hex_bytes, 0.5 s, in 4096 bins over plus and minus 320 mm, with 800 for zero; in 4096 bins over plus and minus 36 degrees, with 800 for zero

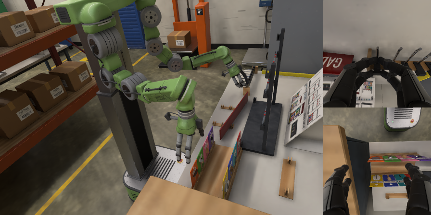R 5 629 633, 0 100 0, 46 0 89, 126, tips 18 -74 147, 18 74 147, -18 74 147, -18 -74 147. L 403 803 1296, 47 85 -24, 46 0 89, 0, tips 18 7 144, 18 -6 143, -18 -15 146, -18 15 146. Base. Camera 863, -10 56 82, 99 17 0

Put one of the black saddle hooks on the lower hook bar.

80080080080080080000080080080080080080080080080080080080071A7A36FC7FF7EB7FEFFF8007EE7F880081E7F680081A7F68007E97F7800800800
